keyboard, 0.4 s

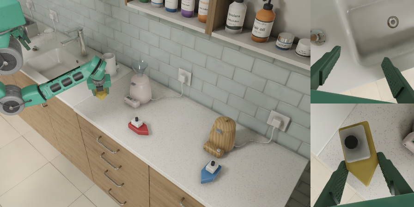R -281 880 1102, -8 92 37, 98 0 22, 59. L -834 870 1595, 31 95 10, 30 0 -95, 86. Base. Camera 1830, 0 65 76, 100 0 0

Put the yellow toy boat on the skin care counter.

R> d71 r8 s65 e11 x6
